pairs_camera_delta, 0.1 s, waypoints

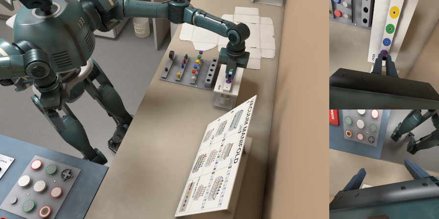R -327 8 876, 3 62 79, -15 -78 61, 110. L 273 -143 1131, 4 61 79, 95 23 -23, 12. Base. Camera 992, -4 -61 -79

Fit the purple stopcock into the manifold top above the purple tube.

R: position x=+0 y=+0 z=+0 rotation rx=+0.2 ry=+0.7 rz=+0.6 | L: position x=+0 y=+2 z=+3 rotation rx=-0.2 ry=-0.2 rz=+0.4 grip=-12 | base forward=+0 left=+0 turn_left=+0.0
